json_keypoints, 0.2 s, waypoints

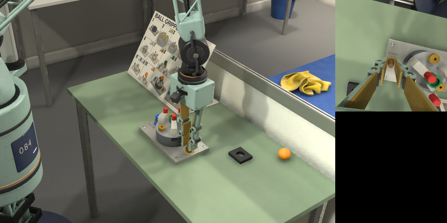R 619 206 818, 0 0 -100, -81 58 0, 23. Base. Camera 865 -923 1693, -23 80 -55, 96 28 1
{"arm": {"points": [618.2, 206.3, 938.3, 636.3, 193.5, 818.4, 600.9, 218.6, 818.2]}, "base": [0.0, 0.0, 0.000]}

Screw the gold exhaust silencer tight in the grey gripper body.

{"arm": {"points": [618.1, 206.1, 938.5, 639.6, 200.8, 818.6, 597.5, 211.3, 818.4]}, "base": [0.1, -0.1, 0.000]}
